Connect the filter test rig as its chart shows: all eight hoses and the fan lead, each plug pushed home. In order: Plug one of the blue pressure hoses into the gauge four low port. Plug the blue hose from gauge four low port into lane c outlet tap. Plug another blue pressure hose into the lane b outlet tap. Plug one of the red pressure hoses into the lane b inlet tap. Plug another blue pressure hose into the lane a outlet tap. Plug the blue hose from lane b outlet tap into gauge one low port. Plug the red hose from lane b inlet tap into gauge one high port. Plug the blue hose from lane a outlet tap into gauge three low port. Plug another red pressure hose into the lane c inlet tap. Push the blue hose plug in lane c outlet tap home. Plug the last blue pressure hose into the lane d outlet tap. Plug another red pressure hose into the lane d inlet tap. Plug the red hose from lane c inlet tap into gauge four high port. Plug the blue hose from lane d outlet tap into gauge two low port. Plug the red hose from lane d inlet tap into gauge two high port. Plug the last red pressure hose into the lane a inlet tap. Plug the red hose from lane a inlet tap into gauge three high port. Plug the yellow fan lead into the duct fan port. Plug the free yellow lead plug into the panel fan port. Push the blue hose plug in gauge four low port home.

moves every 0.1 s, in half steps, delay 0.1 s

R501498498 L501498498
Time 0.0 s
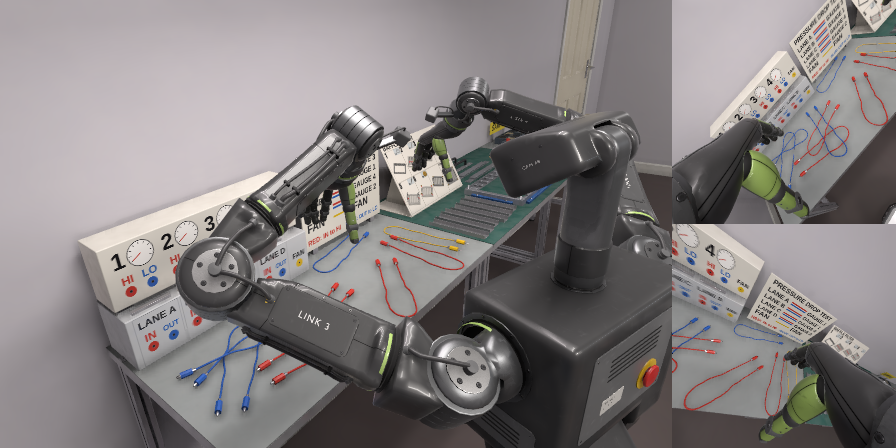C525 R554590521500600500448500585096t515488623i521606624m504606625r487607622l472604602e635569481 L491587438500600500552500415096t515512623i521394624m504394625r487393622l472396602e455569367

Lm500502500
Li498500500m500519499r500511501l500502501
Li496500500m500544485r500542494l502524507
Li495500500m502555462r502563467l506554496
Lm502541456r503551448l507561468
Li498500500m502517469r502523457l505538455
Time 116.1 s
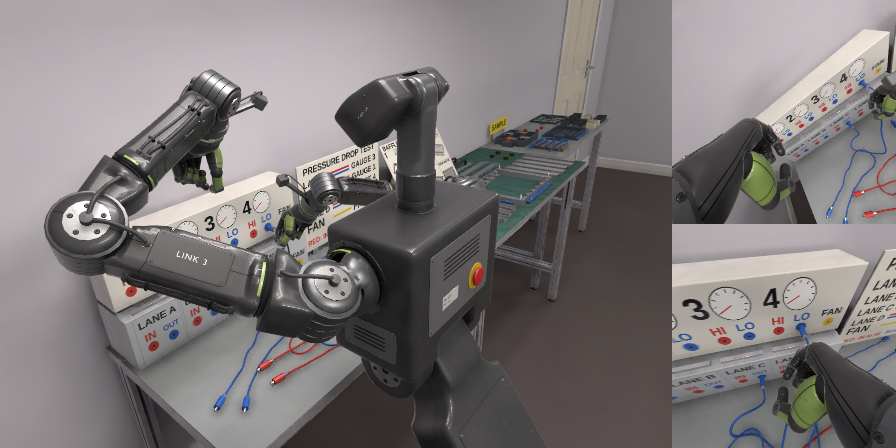C525 R454633519451582470463512592003t518534606i518561607m506543574r490540566l479539559e558613541 L430573455500600500573500432004t517467606i518439608m506456574r490460566l478461560e414555377

R579502569503484503500i500501501e626470496
R570508563t500498501
R552510547
R533508529
R515504513
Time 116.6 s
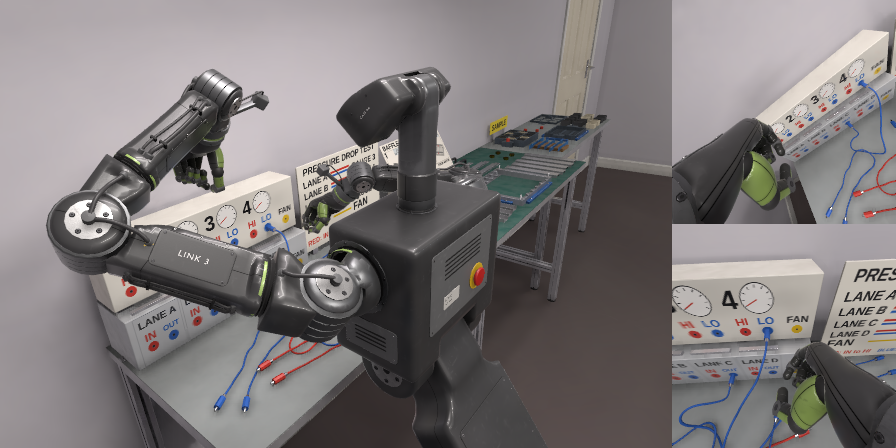C525 R472634535453582466453509588004t518533606i518561608m506543574r490540567l479539560e582607539 L430573455500600500573500432004t517467606i518439608m506456574r490460566l478461560e414555377

hold
hold
hold
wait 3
R500498497 L499498496
hold
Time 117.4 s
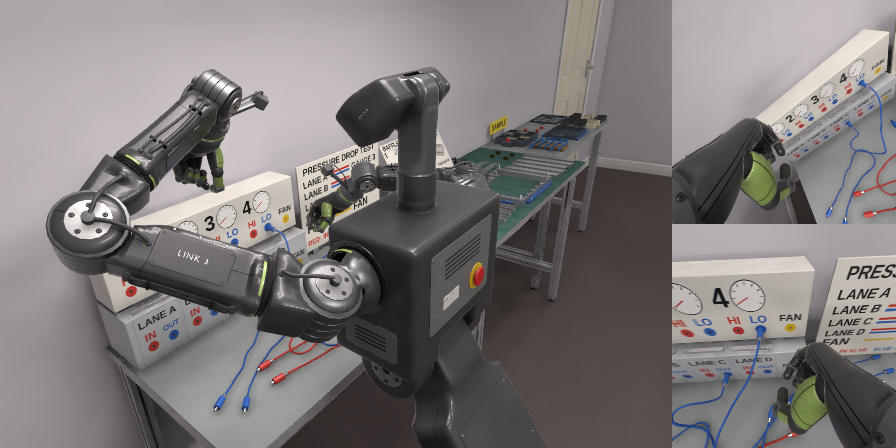C525 R473635536453582467454509588004t518533606i518561608m506543574r490540567l479539560e583607539 L430573455500600500573500432004t517467606i518439608m506456574r490460566l478461560e414555377

hold
R500498497
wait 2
B499496500
B496486500
B491474501
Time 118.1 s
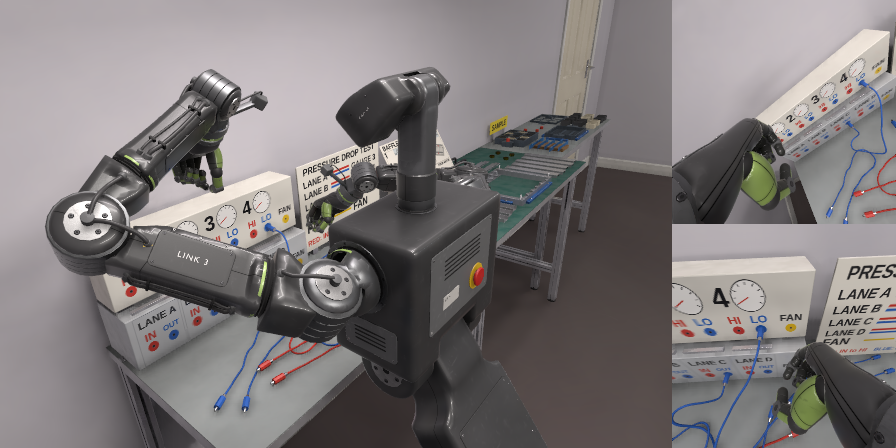C525 R474635537453582467454509588004t518533606i518561608m506543574r490540567l479539560e585607540 L431573455501600500573499432004t517467606i518439608m506456574r490460566l478461560e416555379

B487462501
B485453501
B483447501
B483446501
B484448501
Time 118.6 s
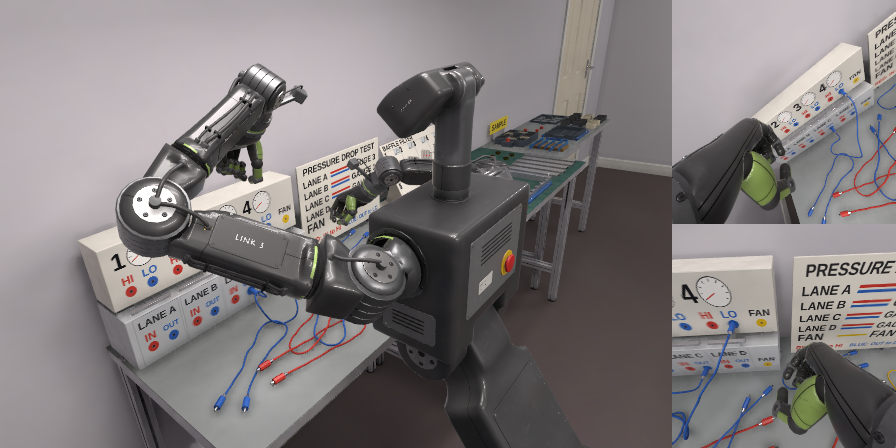C525 R496635549453582466453509588004t518533606i518561608m506543574r490540567l479539560e608607554 L453572468500600500574500432004t517467606i518439608m506456574r490460566l478461560e440555391

B485454501
B488463501
B492475501
B496488501
hold
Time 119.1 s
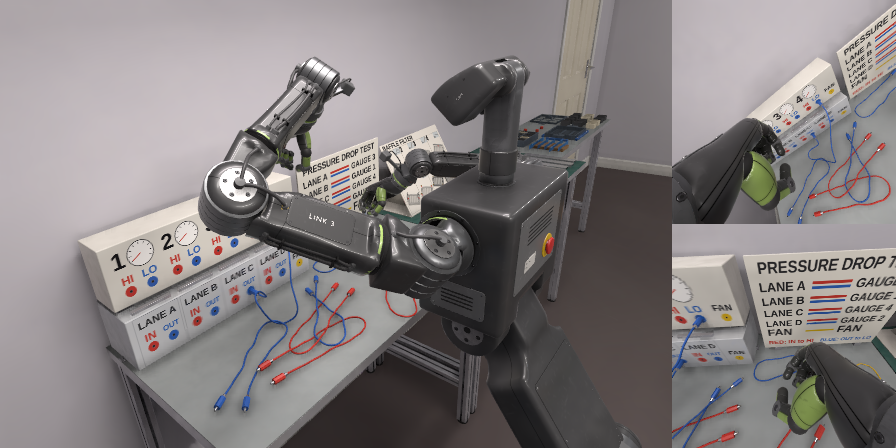C525 R514635560453581466453509588004t518533606i518561608m506543574r490540567l479539560e622607563 L472572478500600499574500433004t517467606i518439608m506456574r490460566l478461560e456556399

hold
hold
hold
hold
hold
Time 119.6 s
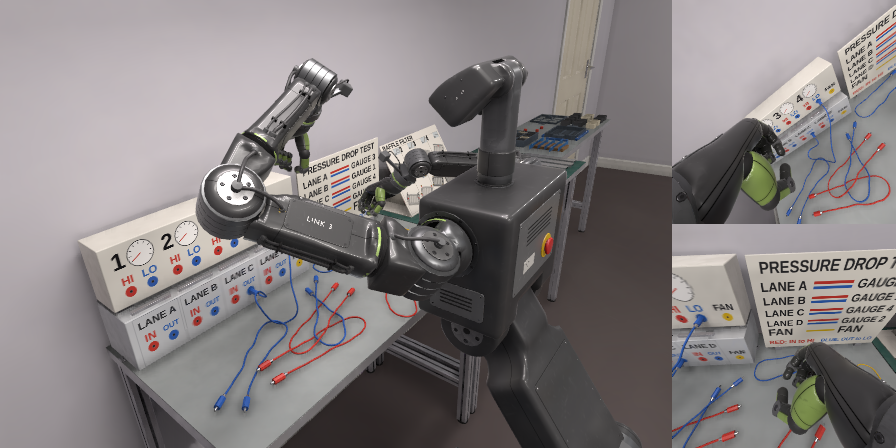C525 R513635559453582466453509588004t518533606i518561608m506543574r490540567l479539560e623607563 L470573477500600500574499433004t517467606i518439608m506456574r490460566l478461560e455555400

hold
hold
L504520507503494497500
L512544522506486495500
L520570536510480493500
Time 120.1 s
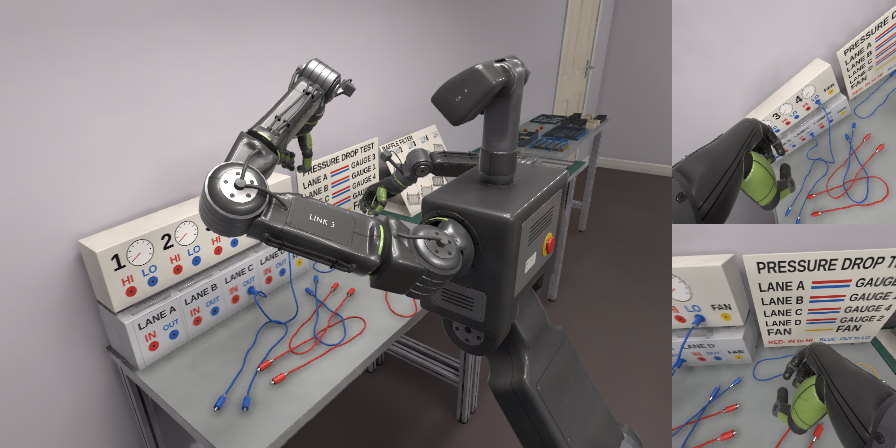C525 R513635559453582466453509588004t518533606i518561608m506543574r490540567l479539560e623607563 L472576479502600501576500435004t517467606i518439608m506456574r490460566l478461560e455557402

L524586546513474491500
L525594550513474491500
L522594550514474492500e492526554
L522594550514474495500e495526559
L522596550514476495500e496532564
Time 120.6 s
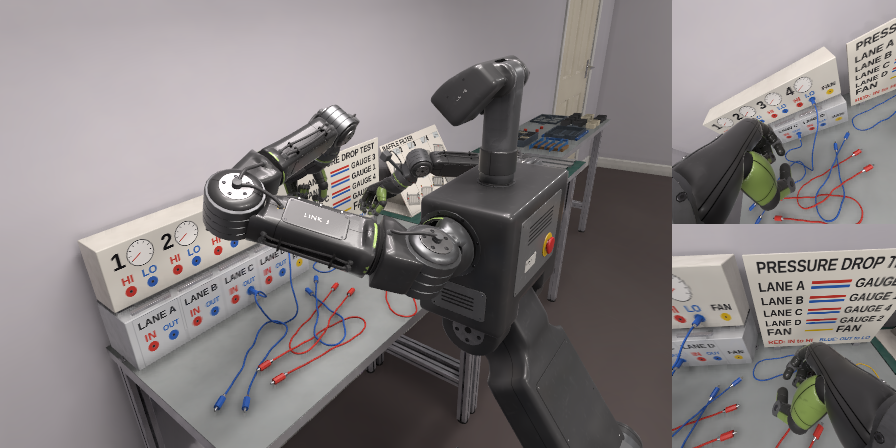C525 R513635559453582466453509588004t518533606i518561608m506543574r490540567l479539560e622607563 L477600493507599514589500455004t517467606i518439608m506456574r490460566l478461560e452563415

L521596552514476495500
L519596553514476495500
L517596553516476496500
L515596551516476496500
L514596553514476498500e517556569
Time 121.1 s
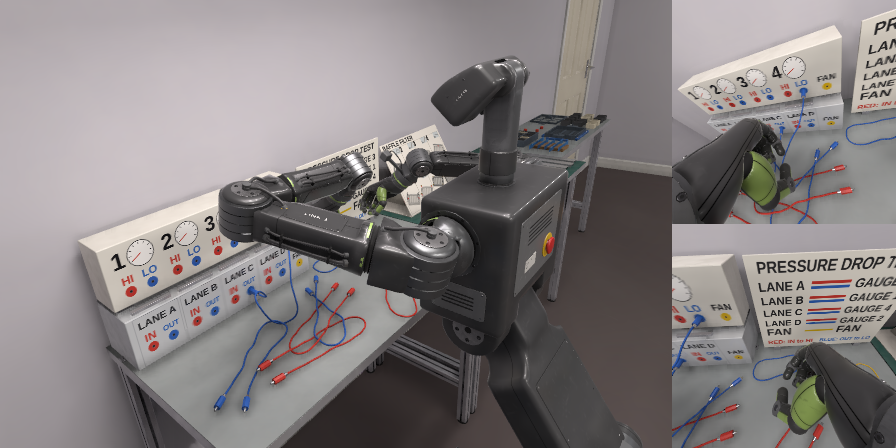C525 R513635559453582466453509588004t518533606i518561608m506543574r490540567l479539560e623607563 L482627509507596528597500476004t517467606i518439608m506456574r490460566l478461560e453578435

L509596554514478498500
L505594555514478498500
L499594558513480499500
L492594559514480500500e535566552
L487592559514482500500e535584538
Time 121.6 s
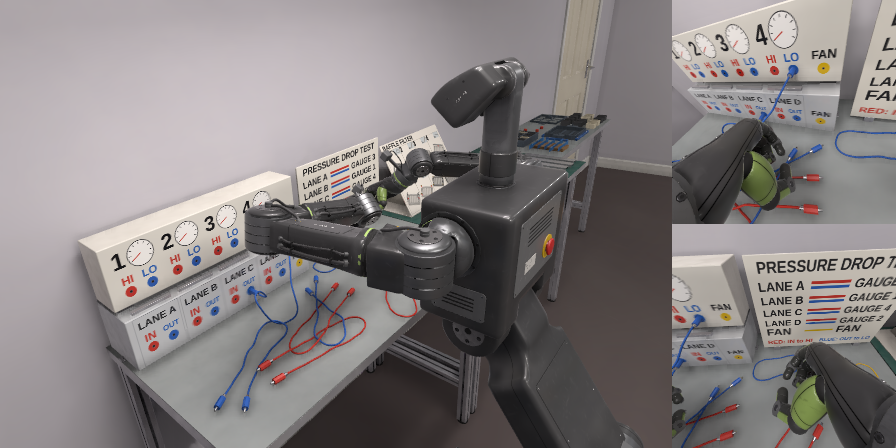C525 R513635559453582466453509588004t518533606i518561608m506543574r490540567l479539560e622607563 L484654526502592540600500496004t517467606i518439608m506456574r490460566l478461560e461595451

L477584557508486500500e533580527
L467574550506492500500
L469550537503496500500
L477530522
L484512509
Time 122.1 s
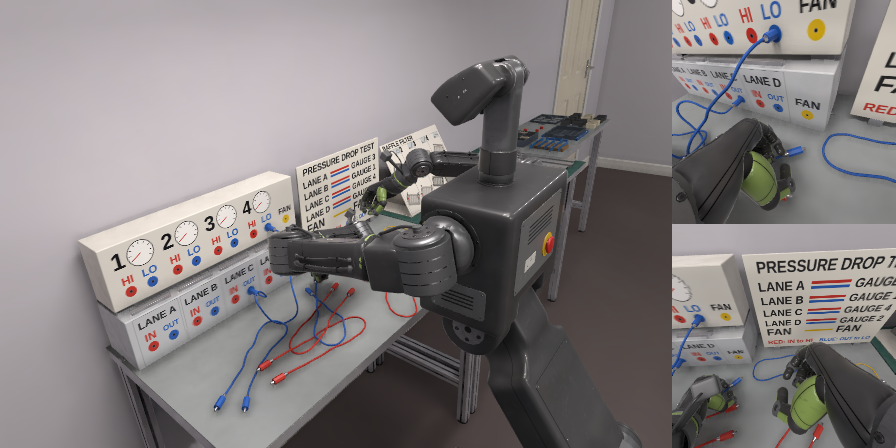C525 R513635559453582466453509588004t518533606i518561608m506543574r490540567l479539560e622607563 L477673540498589545600500505004t517467606i518439608m506456574r490460566l478461560e467610457

hold
hold
hold
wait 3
L499496499
hold
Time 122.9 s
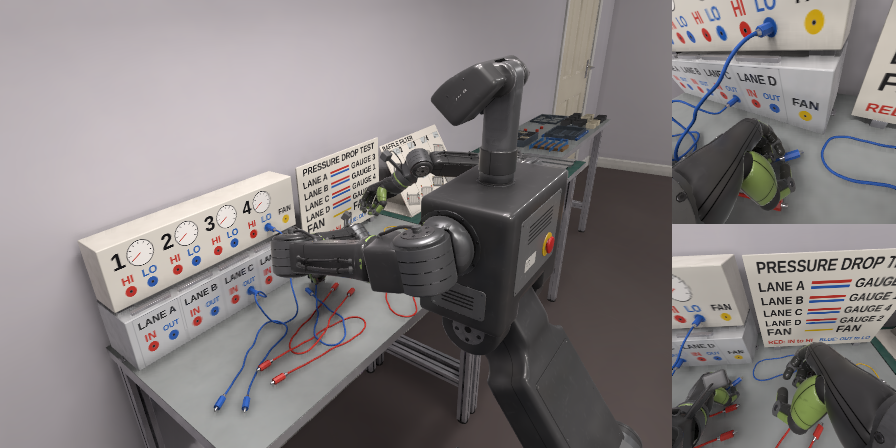C525 R513635559453582466453509588004t518533606i518561608m506543574r490540567l479539560e623607563 L476675541498589545600500505004t517467606i518439608m506456574r490460566l478461560e467610457

hold
hold
L495506494493504501500
L489514491484506501500
L486516491480506499500
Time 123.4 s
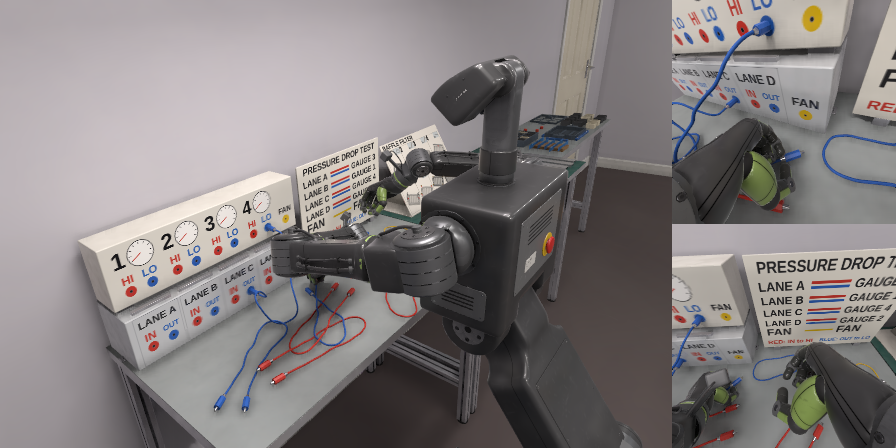C525 R513635559453582466453509588004t518533606i518561608m506543574r490540567l479539560e623607563 L474676540498592540600500503004t517467606i518439608m506456574r490460566l478461560e468610457

L488514492480506499500
L488516492
L489516494496502501500
L492516494
L494512497
